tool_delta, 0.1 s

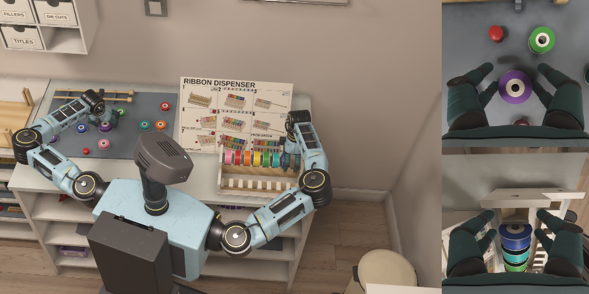R 290 1454 1138, 0 100 0, -7 0 -100, 66, tips 19 -41 131, 19 41 131, -19 42 131, -19 -42 131. L -432 1509 1371, 2 91 40, 100 0 -7, 70, tips 18 43 131, 19 -43 131, -19 -34 132, -19 35 131. Base. Camera 1544, 2 77 64, 100 -2 0

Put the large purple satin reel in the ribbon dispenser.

R500500497500500500501t500499500i500500500m500500500r500500500 L501500498500500500501t500500500i500500500m500508499r500493499 B500500500
